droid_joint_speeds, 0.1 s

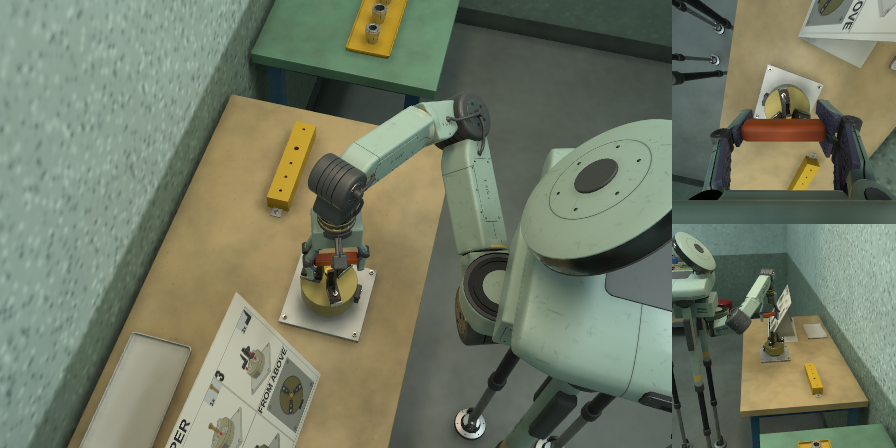R joints 69 110 -50 123 -49 108 -42, 517 5 223, -1 2 -100, 93 36 0, 78. Torso joints 618. Base. Camera 349 616 1351, 14 -52 -84, -96 -29 1

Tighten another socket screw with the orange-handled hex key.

[0.00, 0.06, -0.02, -0.04, 0.04, 0.02, -2.11, 0.43, -0.006, 0.000, 0.000, 0.00]
